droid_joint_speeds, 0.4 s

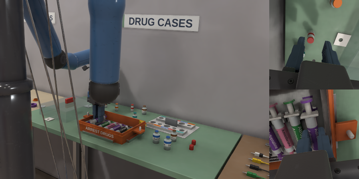R joints -47 -1 99 0 -98 -138, 316 39 38, -1 0 -100, -9 100 0, 17. L joints 8 21 77 0 -97 -92, 560 284 71, 1 0 -100, -100 -10 -1, 36. Torso joints 752. Base. Camera -490 -747 449, 78 58 -23, 60 -80 5

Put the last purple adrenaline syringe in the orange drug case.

[0.00, -0.01, -0.13, -0.01, 0.14, 0.01, 0.66, 0.00, 0.00, -0.01, 0.00, 0.01, 0.00, 0.62, 0.000, 0.000, 0.000, 0.000]
